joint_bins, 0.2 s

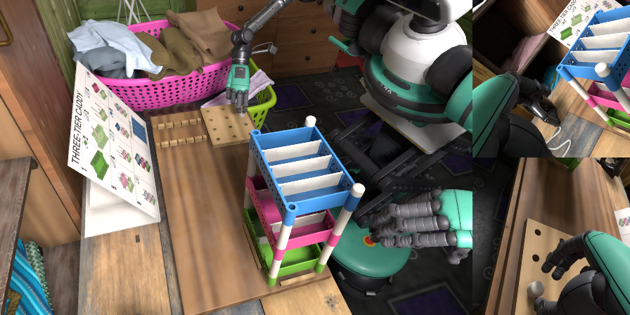R joints 105 104 -105 123 112 -47 -56, 410 -333 80, 0 0 -100, 50 86 0, 30, tips 15 24 125, 24 70 126, 6 69 125, -10 40 66, -21 39 59. L joints 46 70 13 103 104 -87 -26, 519 364 360, 17 -18 -97, -67 70 -25, 96, tips 15 12 123, 21 -106 124, 4 -106 125, -12 -107 122, -28 -104 102. Torso joints 89. Base. Camera 863 449 752, -34 -61 -72, -89 45 4

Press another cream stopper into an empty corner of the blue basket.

124 124 123 125 128 136 123 81 128 128 128 128 128 128 128 128 128 128 128 128 128 128 128 128 128 128 128 128 128 128 255 128 128 128 128 128 128 128 128 128 128 128 128 128 128 128 128 128 128 128
